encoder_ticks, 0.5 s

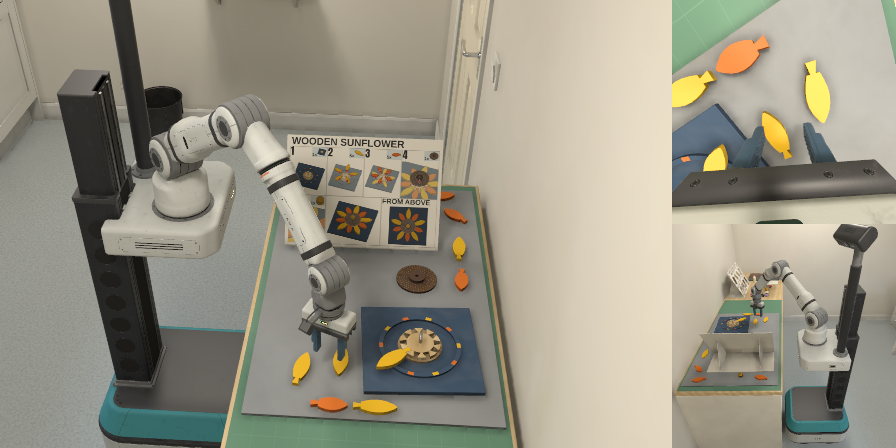R joints 47 49 86 1 45 66, 482 -448 68, 1 0 -100, -92 40 -1, 50. Torso joints 518. Base. Camera 549 -1638 1339, -4 79 -61, 100 6 1
2582,2600,3028,2057,2560,2801,50,518,0,0,2048

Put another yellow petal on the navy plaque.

2637,2571,3117,2054,2506,2613,50,518,0,0,2048
